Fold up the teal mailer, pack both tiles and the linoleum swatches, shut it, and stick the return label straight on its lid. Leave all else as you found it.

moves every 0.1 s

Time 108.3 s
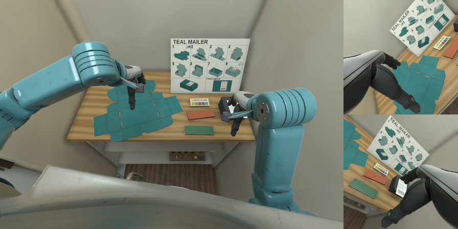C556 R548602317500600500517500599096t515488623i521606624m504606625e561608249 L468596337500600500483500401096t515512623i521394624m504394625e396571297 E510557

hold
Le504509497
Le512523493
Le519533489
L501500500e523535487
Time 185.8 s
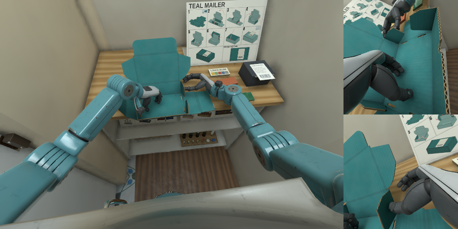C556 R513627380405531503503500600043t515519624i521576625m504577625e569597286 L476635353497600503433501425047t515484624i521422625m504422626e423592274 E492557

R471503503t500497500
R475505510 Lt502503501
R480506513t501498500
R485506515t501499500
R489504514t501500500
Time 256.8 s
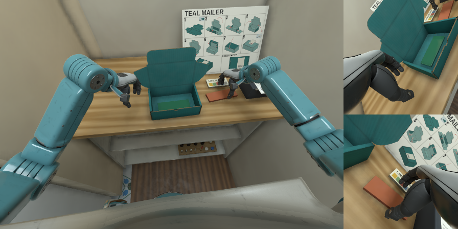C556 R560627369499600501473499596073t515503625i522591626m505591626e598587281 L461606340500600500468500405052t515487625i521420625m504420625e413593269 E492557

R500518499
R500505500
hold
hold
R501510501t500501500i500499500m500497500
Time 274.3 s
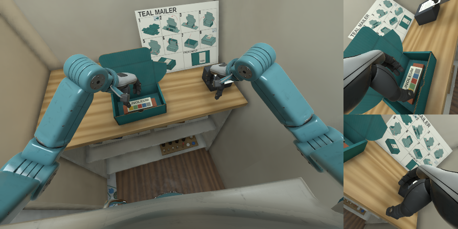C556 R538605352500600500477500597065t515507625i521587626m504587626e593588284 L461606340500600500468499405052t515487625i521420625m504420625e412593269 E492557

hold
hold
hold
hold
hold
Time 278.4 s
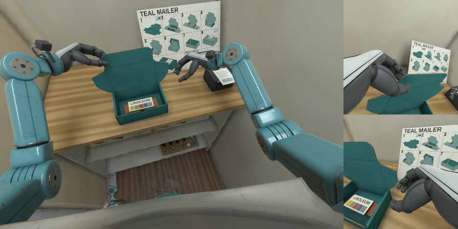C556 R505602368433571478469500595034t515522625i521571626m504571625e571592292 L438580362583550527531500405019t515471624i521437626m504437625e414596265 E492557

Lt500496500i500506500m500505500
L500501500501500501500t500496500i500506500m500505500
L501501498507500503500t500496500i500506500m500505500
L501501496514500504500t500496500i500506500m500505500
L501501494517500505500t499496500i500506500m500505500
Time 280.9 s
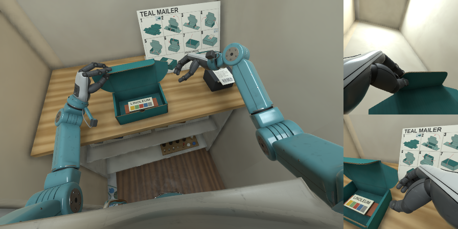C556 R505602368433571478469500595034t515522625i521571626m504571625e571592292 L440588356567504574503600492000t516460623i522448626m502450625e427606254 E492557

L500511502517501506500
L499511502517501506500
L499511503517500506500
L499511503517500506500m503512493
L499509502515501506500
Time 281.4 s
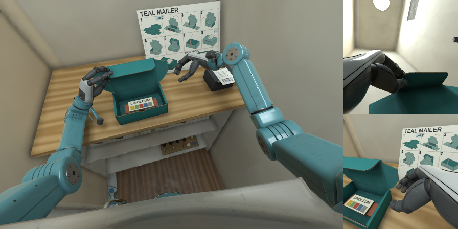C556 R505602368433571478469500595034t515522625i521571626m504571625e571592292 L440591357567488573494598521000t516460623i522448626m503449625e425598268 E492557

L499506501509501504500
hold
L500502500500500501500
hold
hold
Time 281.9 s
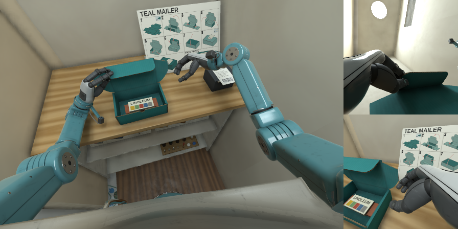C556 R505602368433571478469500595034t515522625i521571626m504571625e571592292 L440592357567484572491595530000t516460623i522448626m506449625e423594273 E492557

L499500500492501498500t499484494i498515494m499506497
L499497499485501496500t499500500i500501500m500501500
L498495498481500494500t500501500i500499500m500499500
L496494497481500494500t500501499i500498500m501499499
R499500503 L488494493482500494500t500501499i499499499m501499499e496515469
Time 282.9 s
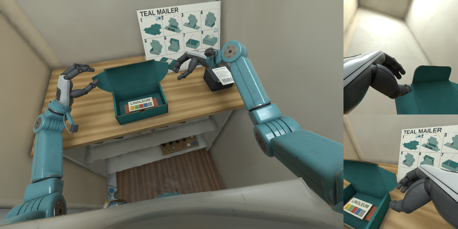C556 R504602371432570478469500595034t515522625i521571626m504571625e570591294 L426590351568515572509595472031t515476624i522429625m505431625e419606247 E492557

R497499505 L480504497483500494500t500503500i499499500m499496500
R497499506500500501500 L481506498483500494500
R498500506 L484506500483500495500i500501500
R498500506500501501500 L488505501483499496500
R497500506500501501500 L492504502482499497500e471489487
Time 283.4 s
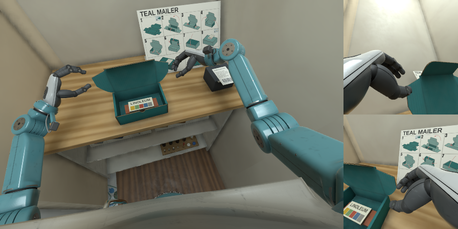C556 R503601374430568478469499595034t515522625i521571626m504571625e568589296 L418593351569531565517581444034t515478624i521429625m504429625e408604240 E492557

R497499506501500502500 L495504502482499497500e468486489
R497499506 L496504503482498497500e467482492
R498499505500500501500 L497504504484498497500e469480495
R499499503 L498502502490499498500e479485498
hold
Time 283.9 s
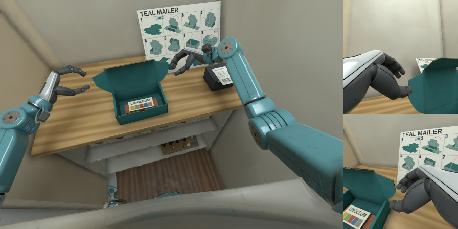C556 R502601376429567478469498595034t515522625i521571626m504571625e566588297 L416595352570543557522563426034t515478624i521429625m504429625e393596236 E492557

R500500500
hold
hold
Le505504501
Le516511503
Le525516505
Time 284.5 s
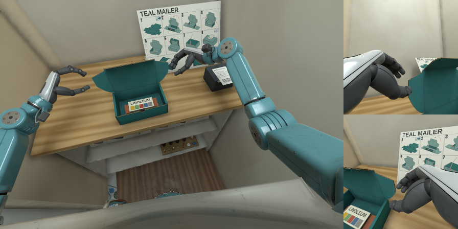C556 R501601376429567478469498595034t515522625i521571626m504571625e566588297 L416595352570543557522563426034t515478624i521429625m504429625e395597237 E492557

Le530518508
L500500500e533517510
L500499501e534514513
Le536511516
Le537509518
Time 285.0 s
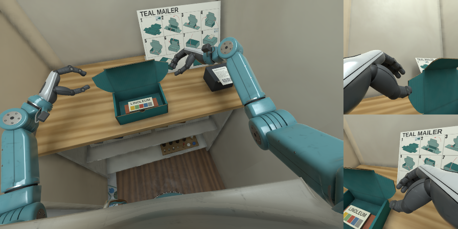C556 R502601376429567478469498595034t515522625i521571626m504571625e566588297 L416595352570543557522563426034t515478624i521429625m504429625e412605243 E492557

Le531506517
L500501500
hold
hold
hold
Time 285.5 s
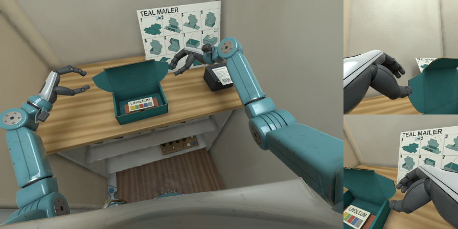C556 R502601376429567478469498595034t515522625i521571626m504571625e566588297 L416595352570543557522563426034t515478624i521429625m504429625e420607247 E492557

R500500501 L500500500498500500500
R499500503 L500501502492499499500e490498497
R497500505500500501500 L499503504486499498500e480495496
R497500505 L499503505483498497500e479493499
R497499506500500501500 L499503505483498498500
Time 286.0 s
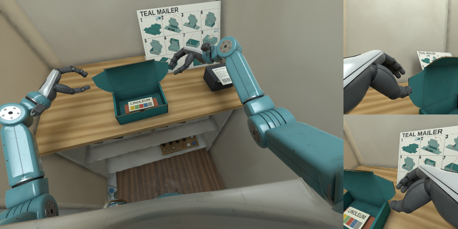C556 R501601378428566478469498595034t515522625i521571626m504571625e565587299 L416596353570550550525549416034t515478624i521429625m504429625e414605246 E492557

R498499506500500501500 L500503505483498498500
R498499506 L500503505482498498500
R497499505500500501500 L500503505482498497500
R497499505e500495504 L500503505482499497500
R497500506500500501500e502494505 L499504505482499498500
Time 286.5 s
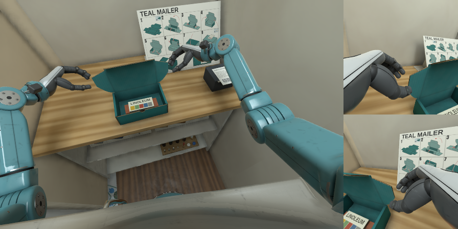C556 R499600381427565478469498595034t515522625i521571626m504571625e563584301 L416599355572561534529519406034t515478624i521429625m504429625e408600251 E492557

R498500506e502494505 L499504505483498498500
R499500503500500501500e501496502 L499503503489498499500
hold
R500499500
hold
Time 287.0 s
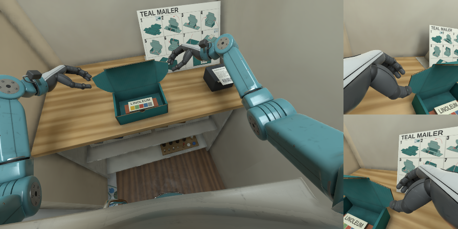C556 R499600382427564478469497595034t515522625i521571626m504571625e564582302 L416600356572564526531503405034t515478624i521429625m504429625e405597256 E492557

hold
hold
hold
R500499500
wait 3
R492500499t500506500i500493500m500496501 L507500503t500495500i500504500m500505500
R485500497 L514500506
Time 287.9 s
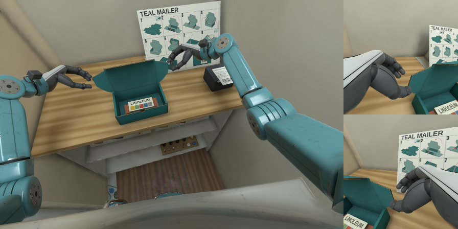C556 R498600382427564478469497595032t515524625i521570626m504570625e563582302 L417600356572564526531503405032t515477624i521430625m504430625e406598256 E492557

R481500496t500506499i500493499m500495500 L518499507499500499500i500504500m500505500
R482500496499500500500t500505500i500493500m500494500 L516499506t500496500i500504500m500505500
R488500497t500504500i500494500m500494500 L511500504i500504500m500505500
Rt500503500i500495500m500495500 Lt500496500i500505500m500505500
Rt499505500i500493500m500494500 Lt499496500i500505500m500505500
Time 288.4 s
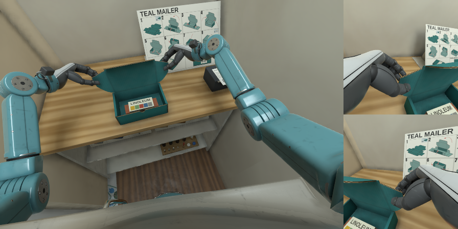C556 R491600381427564477469498595015t516531625i521560626m504562626e560583302 L423600359573564525531502405019t516471624i521436625m504437625e409598258 E492557

R501500500500502500500i500494500m500494500 L500500499500499500500i500505500m500505500
R502501496500507499500t500505500i500493500m500494500e510509492 L502500496500494500500t500496500i500505500m500505500
R502501491500513499500t500505500m500494500e518516486 L504500492500487500500t500496500i500505500m500505500
R501501488500516500500t500505500m500494499e516519481 L506500490500483500500t500496500i500505500m500505500
R500500488500517501500t500505500e509520480 L506500490500483500500t500496500i500505500m500505500
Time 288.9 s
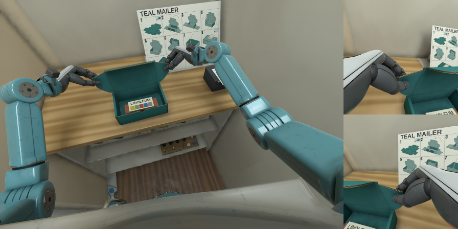C556 R491600378425565490485498599001t515537625i521552626m504554626e565588297 L424600356568564536545502411005t515465624i521444626m504445626e413602253 E492557

R499500489500517500500t501509497i499491497m500496498 L506501492500483500500t500496500i500505500m500500499e517511485
R498500489500517500500t503519492i499485494m501493496 L506501492500483500500t500499500i500502500m500501499e512509486
R497500489500517500500t504526487i498481491m501490494e494515483 L508501492500483500500t501491497i499506497m500505498e511507487
R497500489500517501500e495512486 L509501493500483500500t502482493i499511494m500510496e513506490
R495500490500517501500i496484492e494509488 L510501494500484500500t504476489i499514492m501512494e515505493
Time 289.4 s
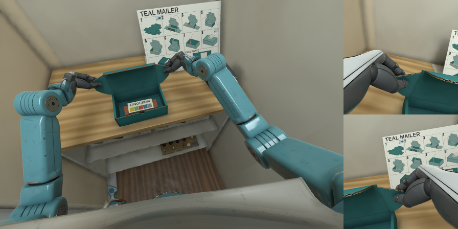C556 R491600374425565514516498599000t514539624i522549625m504554626e565597288 L427600353553564555571502429000t514461624i521449625m504445626e421607246 E492557

R494500490500517500500t505524489e491508491 L511501495499484500500i499513493e516505496
R492500490499517500500m501489494e488506493 L513501496500484499500i497513494m501513494e516504499
R490500490499516501500e485505494 L514500497500484499500t504479491e517503501
R489500490500516501500e484503496 L515500498500484499500i496515493e517501503
R489500490500515500500t505523490i496481491e484501498 L514501498500485500500e515500505
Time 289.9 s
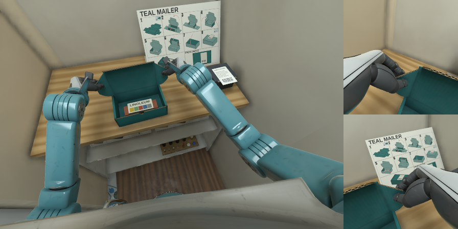C556 R490600370432564536546498589000t515540623i523551626m505553625e560600284 L430600351534564569589502454000t515460623i523448625m503448625e428609244 E492557

R491499493500510500500e488500500 L510501499500490500500i497517492m501509495e510500504
Lt501476490i492515493m501506497
Ri498479490m499493496 L505500502
hold
Lt503478490i499517492m501508496
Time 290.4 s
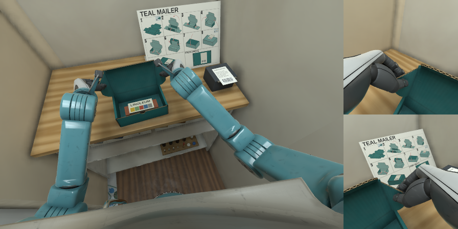C556 R489600369436564543554498584000t515539624i520552626m504551624e557600284 L432600350527564572593502463000t515460624i521447625m504448625e431609245 E492557

hold
Rt504523490i499480491m501494497 Lt503479491
R495500498t502511496i500490496m501497499 L505500501t502490496i500508497m501504498
R492498496t500499500i500501500m499500500e498498503 L510499501t501500500i501500500m501500500e498499503
R489497493m499501500e499497505 L514498501t500501500i501499500m500499500e496498505
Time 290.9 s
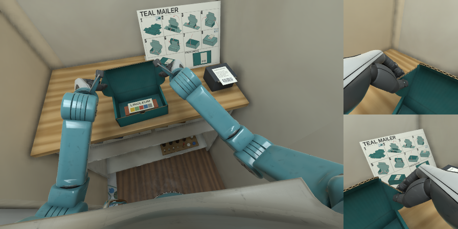C556 R488600368436564542554498584000t515538624i521553626m504552624e557600284 L433599350527564572593502463000t515461624i520446626m504448625e431609246 E492557

R487497493t500499500i499501500m500502500e498496506 L515498501t500501500i500499500m499498500e497498506
R487498493t500498500m500503500e497496506 L515498501t500502500i500500499m499497500e498498506
R487497493t500497500i500500499m500504500e497496506 L516498502t500503500i500501499m500497500e498498506
R488497493t499491500i500508498m500509501e497496506 L515498502t500509500i501496498m500490500e498498507
R489497494t499485499i501511496m500514501e497496506 L513498502t499516499i501491497m500485500e497498506
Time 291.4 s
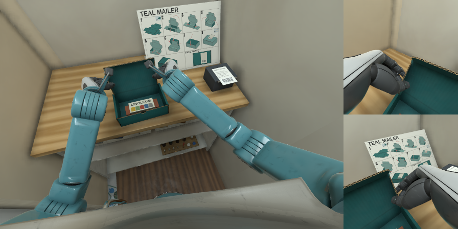C556 R483598365436564543554498584014t516532625i520564627m503557625e556598286 L439598351527564572593502463013t516467624i520435627m504443625e430608248 E492557

R496498497t499479498i501518495m501516500e502497505 L504498499t499523499i501486497m500485500e489497504
R508498501t500481499i502521495m501516500e513496506 L492498495t500519500i501482497m501483500e477496500
R521498504t500484500i502524496m500518500e522496505 L481498491t500516500i501479497m501481500e473497493
R529498505t500485501i501518500m500519501e527497501 L475498488t500515501i500480499m501484501e481499486
R531498503i500508503m500516500e527499497 L475498484t500510501i500491502m500486500
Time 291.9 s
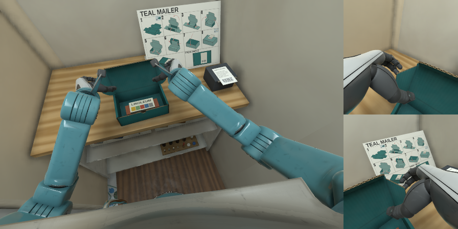C556 R489597365436564542553498585069t515505624i522594621m504584626e564596288 L434597347528564572593502462068t515494624i522407623m504415626e421607246 E492557

R529498498t500495501i499499504e525500495 L478498482t500505500i499499503
R521498497t500499500 L484499486i500504502
Rm500501500
L499500499
L500500500
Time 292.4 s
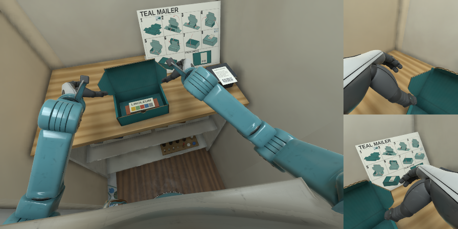C556 R497596364436564542553498585079t515500624i521594625m504594625e571596287 L427596342528564571593502462077t515499624i521407625m504407625e416607241 E492557

hold
R500499501499501501500 L500499501500499498500
R500497506493503504500 L498497505497497493500
R498495510488505507500 L497495509495494487500
R497494512486506509500 L496494511493492484500
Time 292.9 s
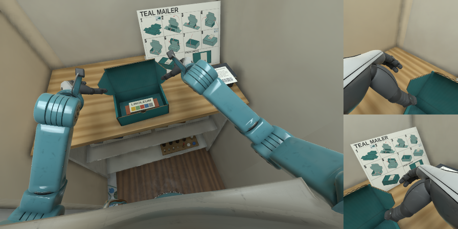C556 R497595366434564539556509582079t515500624i521593625m504594625e568595289 L427595344531564571594492466078t515499624i521407625m504407625e419607245 E492557

R497494512485507510500 L497494510493492483500e504492527
R497494512485507510500e488486517 L497494510494493483500e496489526
R496494512485507509500e493482520 L496494510494493484500e493488524
R497494512485507509500e495481520 L496494511493492484500e495487524
R498494511485507509500e495481519 L496494510493492484500e493486523
